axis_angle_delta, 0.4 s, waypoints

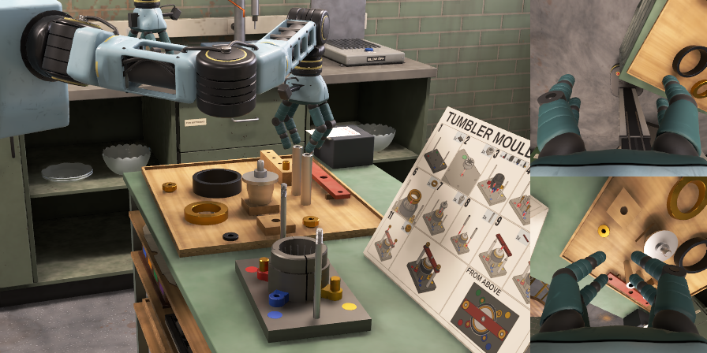R 466 -381 167, -1 1 -100, -28 96 1, 32, tips 19 -24 131, 19 24 132, -19 24 131, -19 -24 131. L 453 114 247, 0 0 -100, 0 -100 0, 112, tips 19 66 131, 19 -66 131, -19 -66 131, -19 66 131. Base. Camera -543 -1362 576, 64 69 -32, 74 -68 1

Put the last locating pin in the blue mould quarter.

right position: 8.1 12.0 0.5; rotation: -0.01 -0.02 1.00 35.4; gripper: 3.2; thumb: 0.0 0.0 0.0; index: 0.0 0.0 0.0; middle: 0.0 0.0 0.0; ring: 0.0 0.0 0.0
left position: 0.0 0.0 0.0
base: 0.0 0.0 0.0
